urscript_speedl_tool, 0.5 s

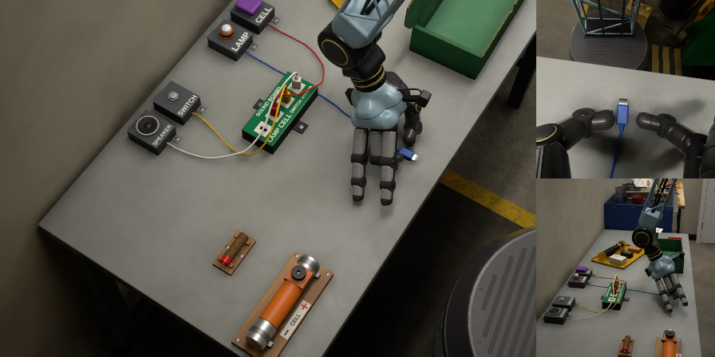R 217 1439 841, 40 86 -31, -50 -7 -86, 26, tips 0 -26 157, 30 124 157, 0 24 160, -30 125 157. Camera 1456, -2 88 48, 100 3 0

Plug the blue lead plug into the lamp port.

speedl(in_tool([-0.009, -0.002, 0.015, 0.00, 0.00, 0.00]), a=5)
rq_move(211)
set_thumb([0.000, 0.000, 0.000])
set_index([0.000, 0.000, 0.000])
set_middle([0.000, 0.000, 0.000])
set_ring([0.000, 0.000, 0.000])
